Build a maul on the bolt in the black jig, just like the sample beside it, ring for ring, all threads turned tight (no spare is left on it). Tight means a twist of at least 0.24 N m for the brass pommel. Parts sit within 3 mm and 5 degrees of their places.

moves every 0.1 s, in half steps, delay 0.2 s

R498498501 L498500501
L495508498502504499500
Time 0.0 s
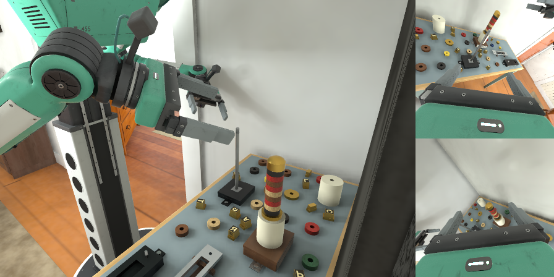C524 R504531346588540528515531406110e375551346 L501567448520543412414465464110e401525520

L490520493507508497500
L485538487513514494500
L478554481519520494500
L472566477522524495500
L469572479524524494500
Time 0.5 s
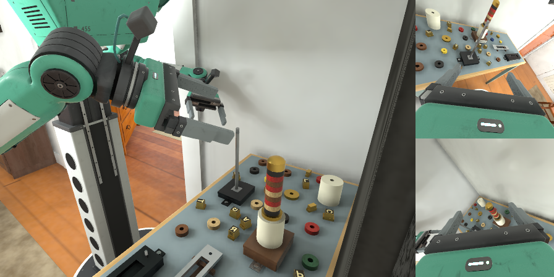C524 R504531346588540528515531406110e374551346 L498573446515548413410470468110e403526521

L470570483525524493500
L471564484526522490500
L477550493527516488500
L486534502525512482500
L492524517523510479500
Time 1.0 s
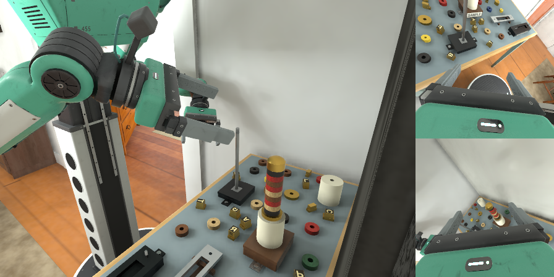C524 R504531346588540528515531406110e374551346 L491591441502566425403483482110e408530522

R499498503 L499522531522510477500
L501532546523512479500
L501548556524516480500
L497564563524518485500
L494572564523520488500
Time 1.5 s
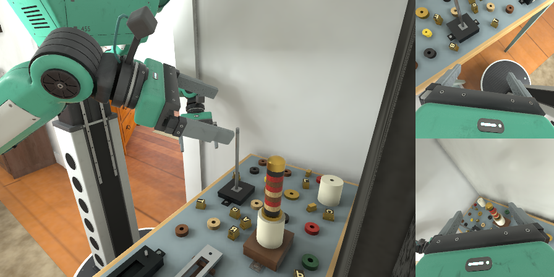C524 R504531346588540528515531406110e375551346 L490599448509580440401505491110e406528522

L492572565522520490500
L490566561521520493500
L490554551516516497500
L492538536513510499500
L497522523508506499500
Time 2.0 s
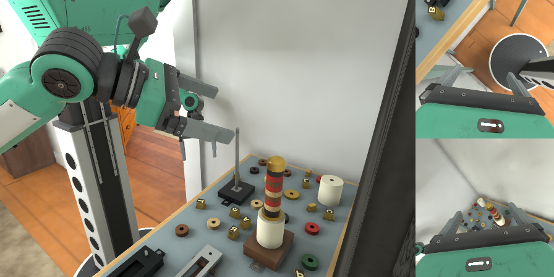C524 R504531346588540528515531406110e375551346 L489616462508589454401514509110e411527529

L499510512
hold
hold
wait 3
B499500504
B498501515
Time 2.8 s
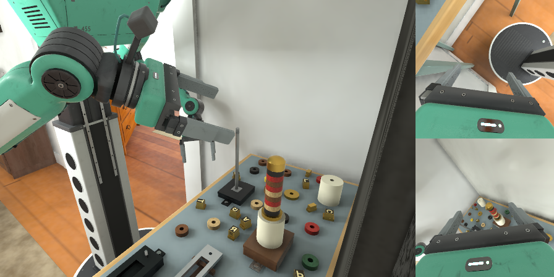C524 R504531346588540528515531406110e375551346 L488622468507591459402514515110e412528531

B496501529
B495501543
L499500503 B493501555
B492502564
B491502571
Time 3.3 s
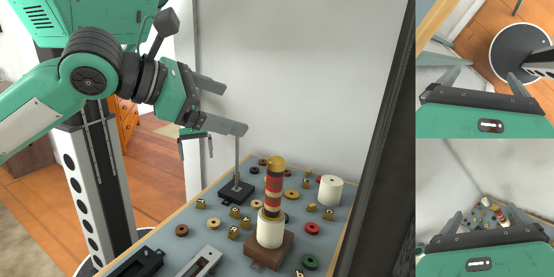C524 R510531354585540534523531408110e381551344 L485622474510591460401514508110e405528532

B490502575
B490502575
B491502571
B492502564
B493502556
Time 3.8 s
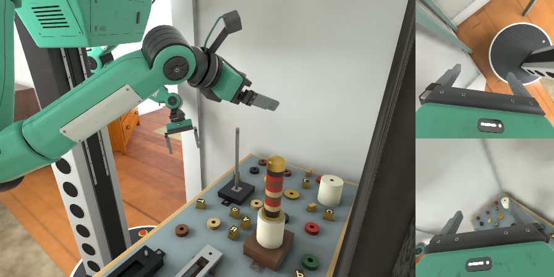C524 R526531385574540555545531417110e404551342 L470622495520591464403514482110e378528530

B494501544
B496501530
B498500515
hold
hold
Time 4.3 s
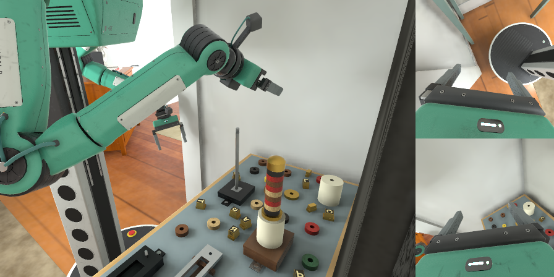C524 R532531410562540567560531426110e420551345 L457622507526591468408514464110e360528524

hold
hold
hold
R508500501494504495464
R520500500491506489500
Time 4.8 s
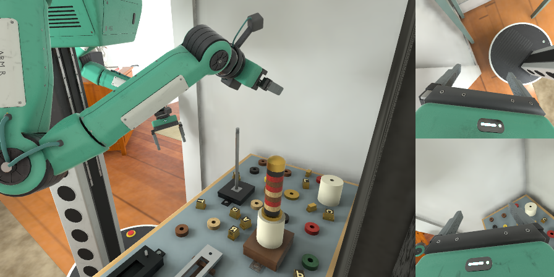C524 R532531410562540568561531427110e420551345 L456622507527591469408514464110e360528523

R532500501486508480500
R538500502483510472500
R538498506483510468500
R531496513488506466500
R522496522492500465500
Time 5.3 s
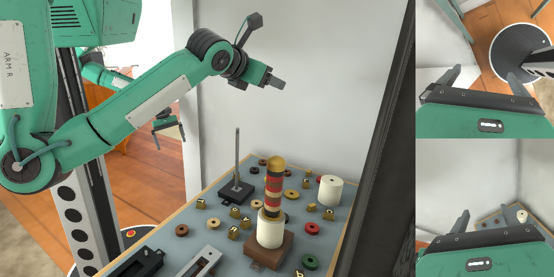C524 R539532410570537561559516421074e422552348 L456622507527591469408514464110e360528523

R510500533498496464500
R500504540509490469500
R489508543519486476500
R486510537528488487500
R489512525532490497500
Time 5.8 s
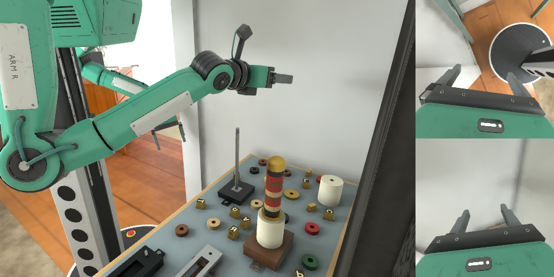C524 R544532418578516560561495421074e420553350 L456622507527591469408514464110e360528523

R497510510536494506500
R504510496535500510500
R514512485533504516500
R525510477528504519500
R535504472520500520500e547462453
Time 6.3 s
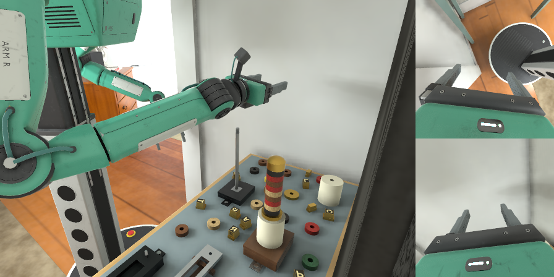C524 R542535423575496566566516427074e424546335 L456622507527591469408514464110e360528523

R541500472508496519500e583426421
R544502481495492513500e615388402
R541514490481492510500e622378417
R538528498475494509500e615384444
R536548502476498516500e608396472
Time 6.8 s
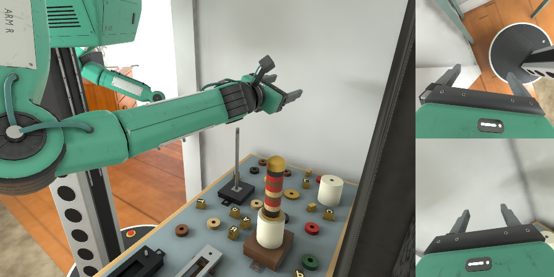C524 R552537417575500567562535430074e442530318 L456622507527591469408514464110e360528523

R536564500478504520500e601406493
R534578498477510524500e597418511
R535586496477514526500
R531588493477516526500
R529584489477518526500
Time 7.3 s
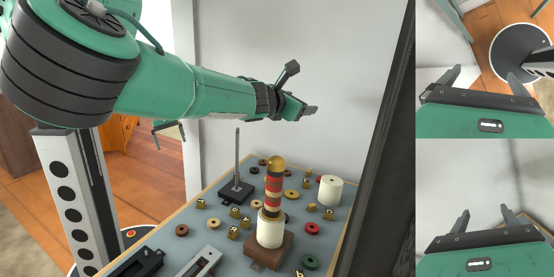C524 R562551416573524564557529423074e469505312 L456622507527591469408514464110e360527523

R528578485477522524500
R526572481480524522500
R525566477480524520500
R527558471478526516500
R530548467476528514500
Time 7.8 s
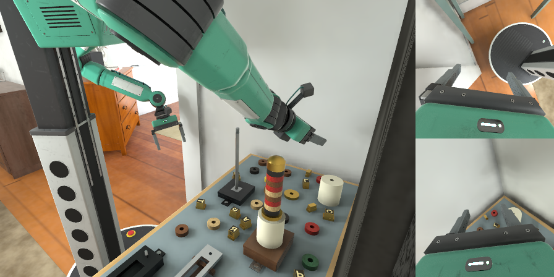C524 R571573413575551543537523410074e489494323 L457622507527591469408514464110e360527523

R530538467479528510500
R530524467481528504500
R525514471484524502500
R519504476488518501500
R514500485492512499500
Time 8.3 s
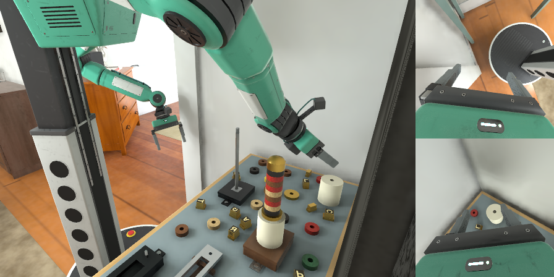C524 R580585404576564513512507401074e499491335 L457622507527591469408514464110e360527523

R507498493
R502498498498502500500
hold
hold
hold
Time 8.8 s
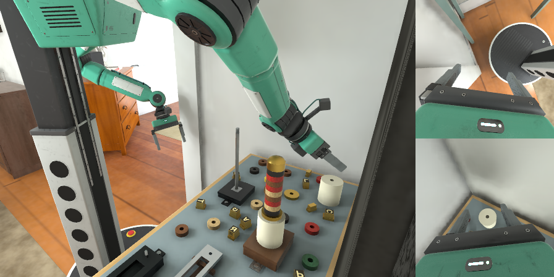C524 R583586400577564502502500400074e501491339 L456622507527591469408514464110e359527523

hold
hold
R496496500
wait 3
R498510502
R500524502
R504548500
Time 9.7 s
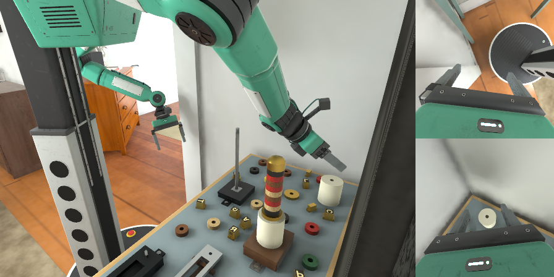C524 R583586400576564502502500400074e501491339 L456622507527591469408514464110e360527523

R506564501
R502566500
R500554500498500498500
R500536500498500496500
R498520500500500496500
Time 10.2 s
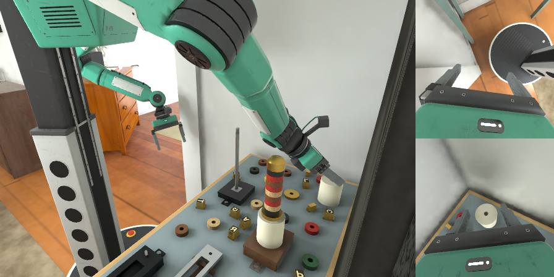C524 R584599401576565501502500400074e500501345 L457622507527591469408514464110e360527523

R498508500
R498502500500500498460
R498498502500500500460
R498498502500500504460
hold
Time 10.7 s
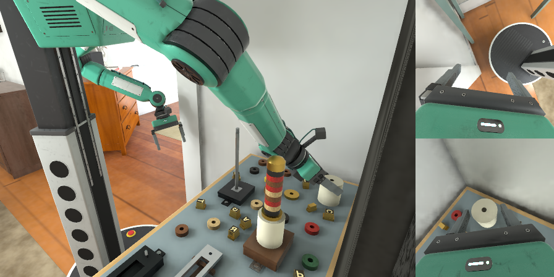C524 R585605401578563501502500400074e498506348 L456622507527591469408514464110e359527523

R498498500500500502460
R498498500500500500490
R498498500500500500490
R498498500500500500490
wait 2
R492484497
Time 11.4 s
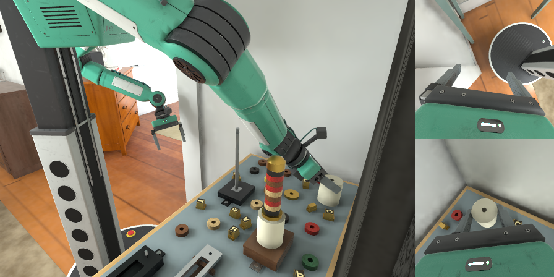C524 R585605401577564501502500400057e499505348 L456622507527591469408514464110e360527523

R484468496
R472440495
R454422493500496498500
R436420495500490496500
R422432496501486494500e478456429
R414440497501482494500
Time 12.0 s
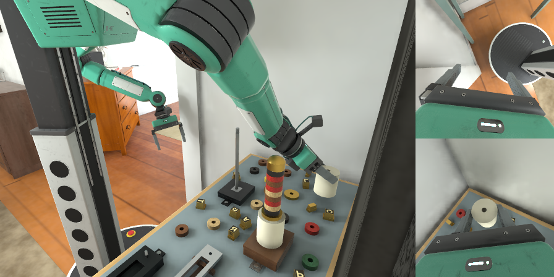C524 R580597400577564501502500400057e498498339 L457622507527591469408514464110e359527524

R410440498500480496500
R410438498500478498500
R412434498500478500500
R414430499500476504500e468436442
R414430499497472510500e458440441
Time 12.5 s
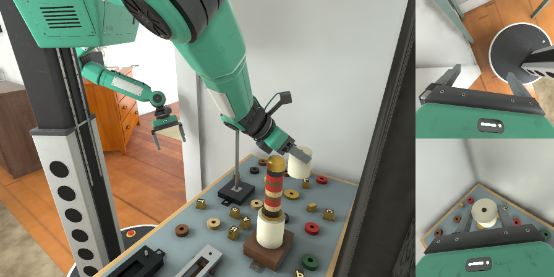C524 R557578399577561515519500402057e490487321 L456622507527591469408514464110e359528524

R416430499495472510500e448446438
R411434500497472508500e444454444
R407438502500474504500e432470442
R405442502500476500500e425482446
R401448501500476498500e417492449
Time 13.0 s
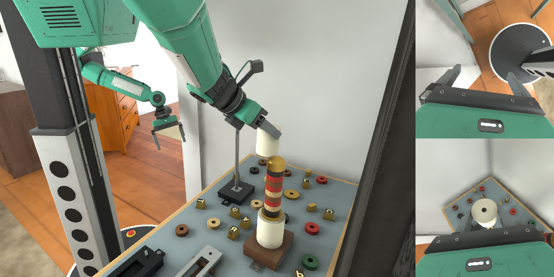C524 R534561398568567531541500409057e478473305 L456622507527591469408514464110e360527524

R401452503502476496500e414494454
R409466504502480496500e420502461
R421478504502484496500e425508468
R443486504502488498500e444508480
R464492502502492498500
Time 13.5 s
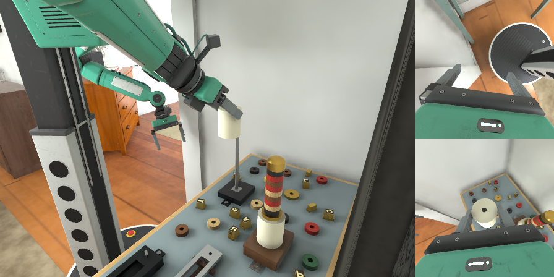C524 R509548398561565545559500419057e457471292 L456622507527591469408514464110e360527524

R484500502
R494504503
hold
R498500502
hold
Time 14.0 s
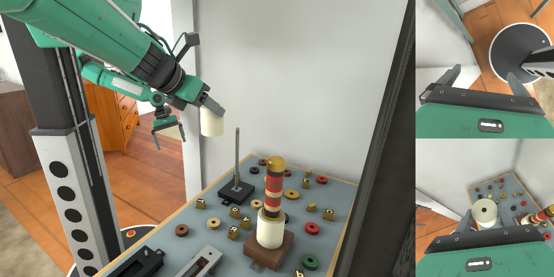C524 R501547398559564549564500423057e449472289 L456622507527591469408514464110e360527523

hold
hold
hold
R500498502
hold
R500498504
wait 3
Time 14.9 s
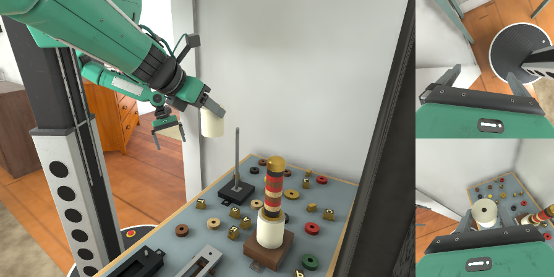C524 R501547398559564549564500423057e449472289 L456622507527591469408514464110e360527523

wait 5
R509496511
R522496520
R539498532
R552498542
R555498546
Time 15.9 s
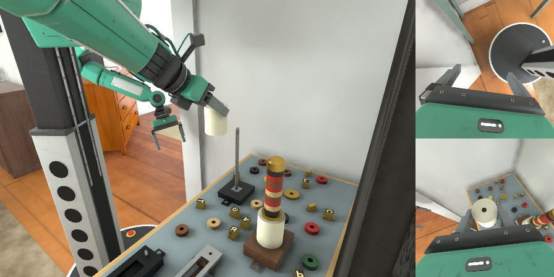C524 R503547400559564549564500423057e453473291 L456622507527591469408514464110e360527523

R552498544
R539498534
R523500525
R509504511
R502508502
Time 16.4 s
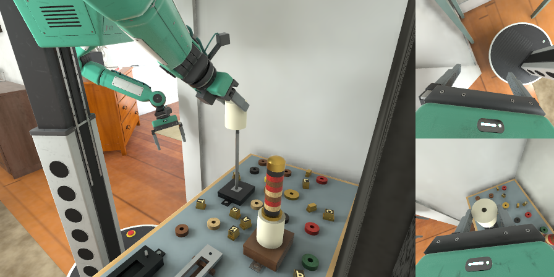C524 R517548411559564549564500423057e470475300 L457622507526591469408514464110e360527523

R498510500
R498508502
hold
hold
R496498502
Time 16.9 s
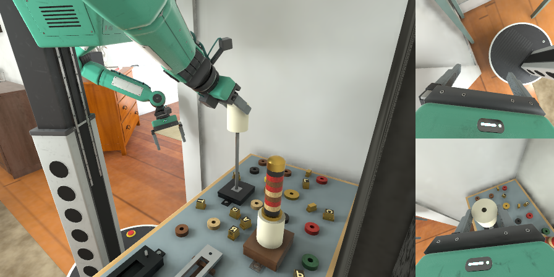C524 R518550412559564549564500423057e472477301 L456622507527591469408514464110e360527523

hold
R496498500
R494502497505500494500
R489510493509500489500
R489514493507500491500
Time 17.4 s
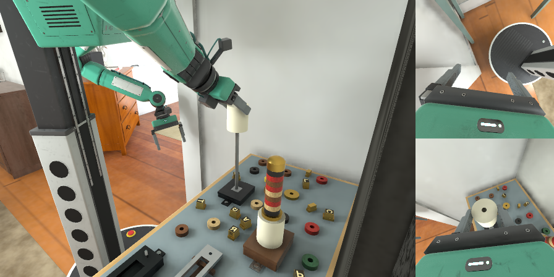C524 R518550412559564549564500423057e471477301 L456622507527591469408514464110e360527523

R494516497
R502520504496500504500
R505528509493500507500
R503552506493500511500
R505560507495500508500
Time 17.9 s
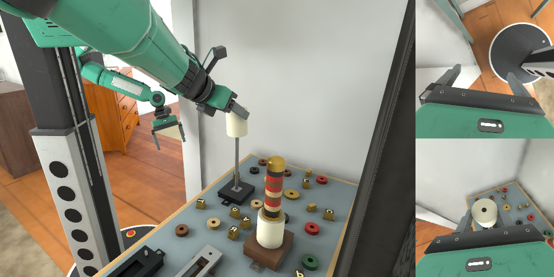C524 R517553411563559552564499423057e467482300 L456622507527591469408515464110e360527523

R500566502
R496574502
R496578500
R496578500
R498580502
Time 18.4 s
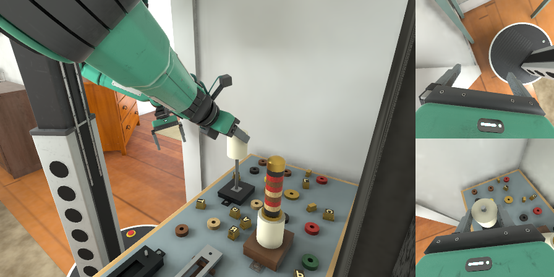C524 R518570412559564549564500423057e470490305 L457622507527591469408514464110e360527523

R498580502
R496580500
R496574500e494544521
R496550500e498528516
R498524502e499514508
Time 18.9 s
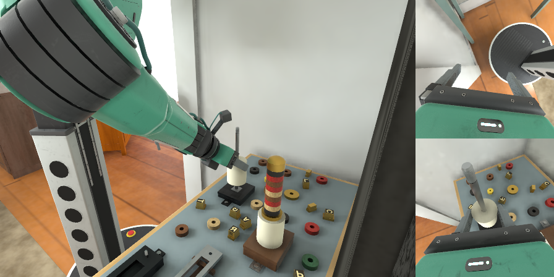C524 R518595412559564549564500423057e467505310 L457622507527591469408514464110e360527523

Re500504504
R498500502
hold
hold
R498500502498498500516
hold
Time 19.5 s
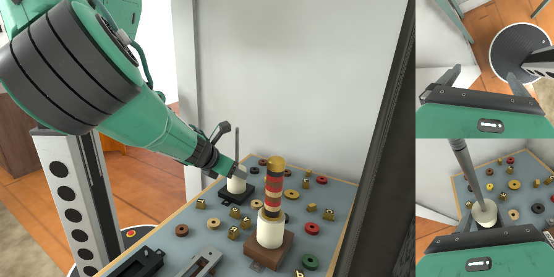C524 R518600412560564549564500423057e467509312 L456622507527591469408514464110e360528523

hold
R498498500
R492494495
R483488488
R473478473500500502481
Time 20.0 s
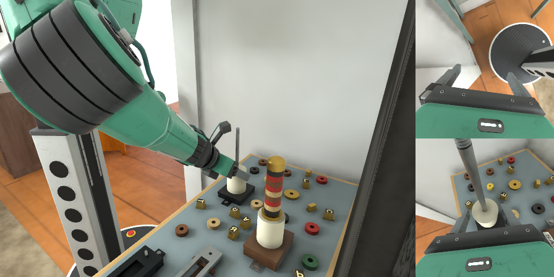C524 R518600412559564549564500423073e467509313 L457622507527591469408514464110e360528523

R465466456
R475460451498500502500
R501462452495500506500
R539466458493502509500
R568472463491504511500
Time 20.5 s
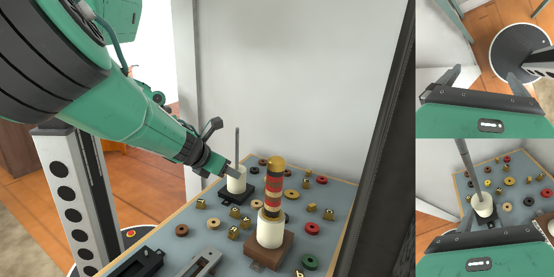C524 R512595405558565549564500423054e461502305 L456622507527591469408514464110e360528524

R587486473491510511500
R594504488493516509500
R594524508495522508500
R588538524495524506500
R579544535495522508500
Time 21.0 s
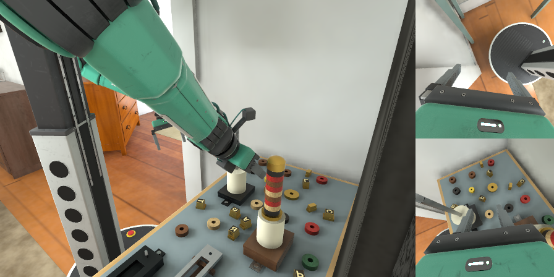C524 R530589395555573540559500419054e473489306 L457622507527591469408514464110e360528523

R568544538493518509500
R560542539493514511500
R555540532493510513500
R544530525495508511500
R529518515495504508500
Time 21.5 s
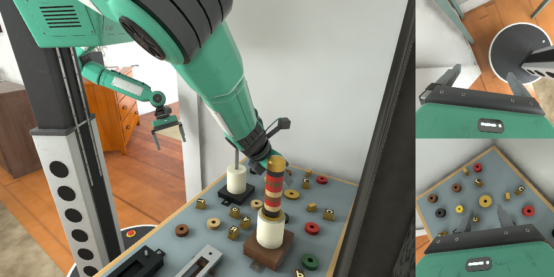C524 R550601403555579527544500410054e491494326 L457622507527591469408514464110e360527523

R513510507498502504500
hold
R498500500
hold
hold
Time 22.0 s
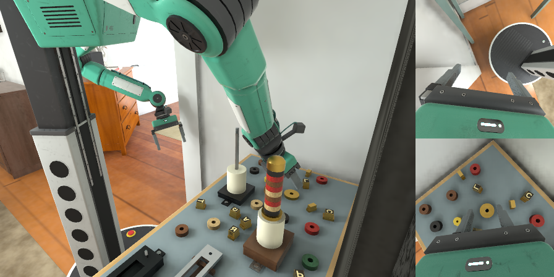C524 R558606407551583522540500408054e499494337 L456622507527591469408514464110e360527523

hold
R504512502
R508526503
R508540503500500502500
R506546503
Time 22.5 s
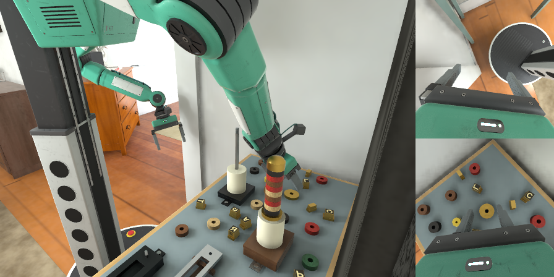C524 R558608408551583522540500408054e499494338 L456622507527591469408514464110e360527523

R504536502500500498500
R500522502501500494500
R498508498
R498504498500500498460
R500500500500500502460
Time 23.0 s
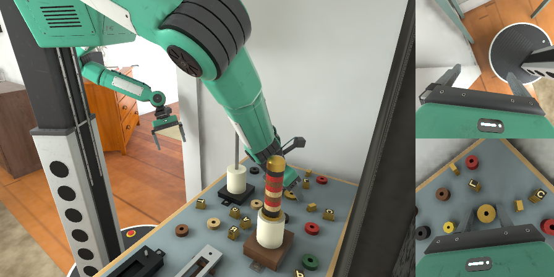C524 R560617408552583522540500408054e498502343 L457622507527591469408514464110e360527523

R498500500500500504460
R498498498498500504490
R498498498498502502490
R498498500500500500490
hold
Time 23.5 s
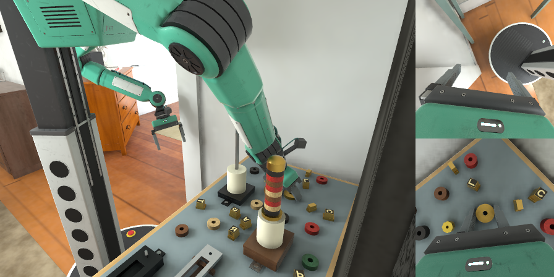C524 R560617408550584522540500408043e498502344 L456622507527591469408514464110e360527523

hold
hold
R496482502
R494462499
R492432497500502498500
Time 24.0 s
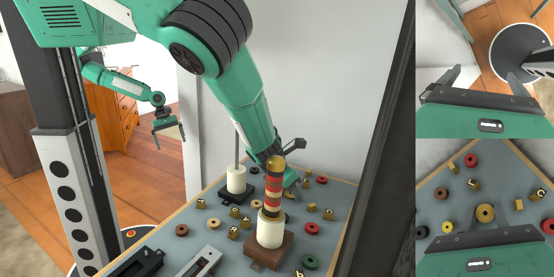C524 R560617408550584522540500408043e498502343 L456622507527591469408514464110e360527523

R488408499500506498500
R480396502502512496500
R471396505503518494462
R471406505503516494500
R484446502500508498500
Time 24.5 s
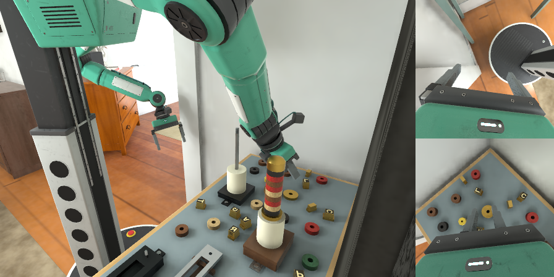C524 R556597408553583519534500406032e499490335 L456622507527591469408514464110e360527524

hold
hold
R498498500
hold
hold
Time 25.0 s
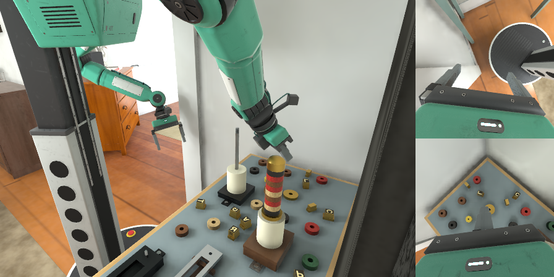C524 R554587408555582517529500404000e498485330 L457622507526591469408514464110e360527523

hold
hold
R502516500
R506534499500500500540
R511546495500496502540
